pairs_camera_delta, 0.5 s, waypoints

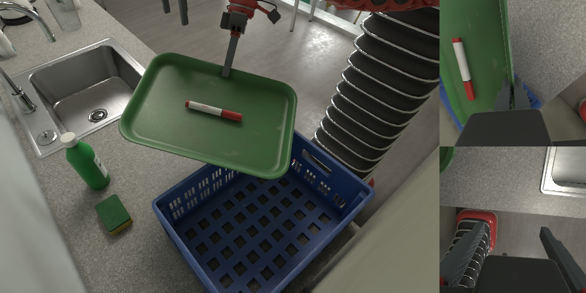R -122 -365 752, 3 61 79, -63 -60 49, 80. L 17 -193 707, -24 91 35, 10 -33 94, 3. Camera 709, -3 -61 -79

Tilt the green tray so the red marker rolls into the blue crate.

R: position x=+0 y=-1 z=+0 rotation rx=+0.0 ry=+0.0 rz=+0.1 | L: position x=-25 y=+7 z=-61 rotation rx=+10.4 ry=-16.9 rz=+0.3 grip=-3
